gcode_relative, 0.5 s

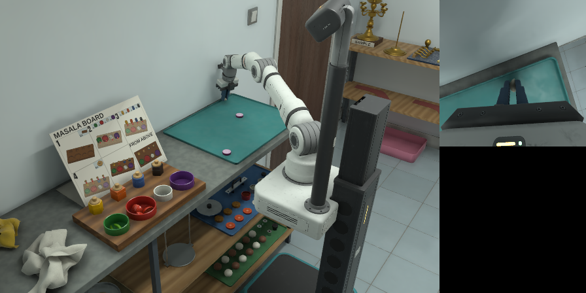R 749 -396 34, 22 -7 -97, -28 -96 1, 11. Base. Camera -558 1335 1043, 52 -68 -52, -79 -61 1

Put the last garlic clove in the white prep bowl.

G91 G1 X-44.3 Y107.1 Z27.7 A0.6 B1.0 C0.2 S10.9
